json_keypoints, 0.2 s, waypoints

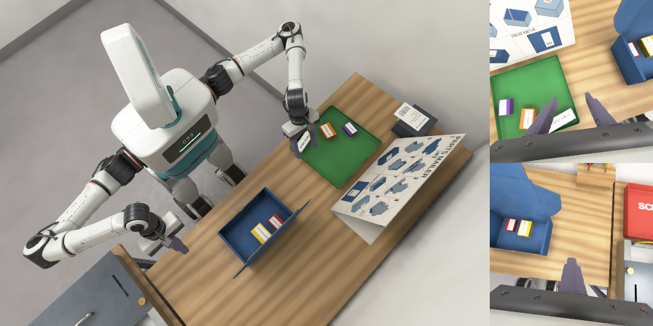R 390 -267 198, 34 -1 -94, -4 -100 -1, 0. L 436 302 113, 34 -8 -94, -21 -98 0, 69. Base. Camera 655 -131 1212, -30 20 -93, 72 69 -8
{"right": {"points": [349.5, -266.1, 310.5, 390.7, -256.8, 197.7, 390.0, -276.8, 197.6]}, "left": {"points": [395.0, 311.4, 225.2, 427.0, 258.7, 113.0, 445.5, 345.7, 112.7]}, "base": [0.0, 0.0, 0.000]}

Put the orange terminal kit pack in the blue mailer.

{"right": {"points": [349.5, -265.9, 311.1, 390.8, -256.9, 198.3, 390.0, -276.9, 198.2]}, "left": {"points": [393.5, 385.7, 211.0, 420.7, 331.9, 98.2, 445.2, 417.4, 98.4]}, "base": [0.0, -0.1, 0.000]}
